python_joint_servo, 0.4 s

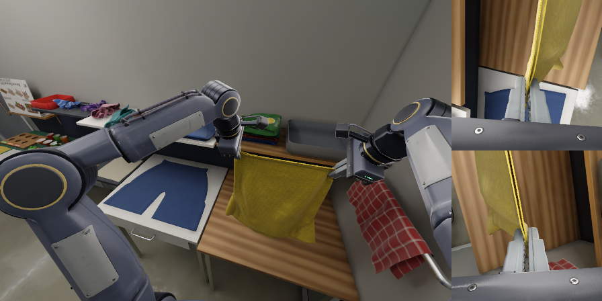R joints -81 29 -97 84 29 76 -103, 474 -170 1302, 38 24 -89, 92 -10 37, 3. L joints 10 15 49 82 -34 79 -51, 475 116 1301, 38 -13 -92, -93 -5 -37, 3. Torso joints 593. Base. Head 17 36. Camera 56 26 1623, 78 24 -58, 30 -95 0
right.servo_j([-1.419, 0.514, -1.694, 1.458, 0.512, 1.328, -1.789])
right.gripper.move(0.003)
left.servo_j([0.174, 0.255, 0.855, 1.423, -0.599, 1.374, -0.898])
left.gripper.move(0.003)
torso.move(0.593)
base.move(0.000, 0.000, 0.000)
head.move(0.302, 0.620)

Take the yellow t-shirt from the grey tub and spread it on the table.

right.gripper.move(0.006)
left.gripper.move(0.004)
